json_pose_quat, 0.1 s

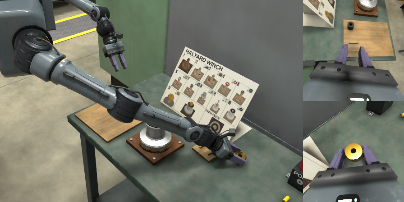R 777 -439 26, 80 -16 -58, -19 -98 1, 56. L 404 138 157, 22 -68 -70, -95 -31 0, 34. Base. Camera 121 -1312 1050, 24 77 -60, 96 -27 3
{"right": {"position": [0.777, -0.439, 0.026], "rotation": [0.048, 0.884, -0.084, 0.457], "gripper": 0.056}, "left": {"position": [0.404, 0.138, 0.157], "rotation": [0.227, 0.746, -0.543, 0.311], "gripper": 0.034}, "base": [0.000, 0.000, 0.000]}

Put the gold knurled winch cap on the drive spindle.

{"right": {"rotation": [0.047, 0.884, -0.084, 0.457], "gripper": 0.044}}
